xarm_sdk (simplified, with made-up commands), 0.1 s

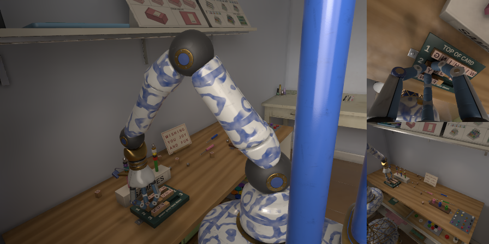R 422 126 50, -1 -4 -100, -2 -100 4, 14, tips 0 -12 146, 15 8 147, -13 7 147. Base. Camera -125 484 546, 65 -69 -32, -74 -66 -9
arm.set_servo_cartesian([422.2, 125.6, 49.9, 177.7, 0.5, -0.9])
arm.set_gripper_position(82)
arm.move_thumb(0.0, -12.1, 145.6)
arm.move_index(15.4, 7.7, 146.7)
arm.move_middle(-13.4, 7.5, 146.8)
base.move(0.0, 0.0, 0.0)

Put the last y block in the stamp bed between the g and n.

arm.set_servo_cartesian([422.2, 125.7, 44.7, 177.7, 0.5, -0.9])
arm.set_gripper_position(3)
arm.move_thumb(1.0, -9.1, 143.6)
arm.move_index(2.2, 4.4, 141.3)
arm.move_middle(-0.1, 3.6, 140.8)
base.move(0.0, 0.2, 0.0)
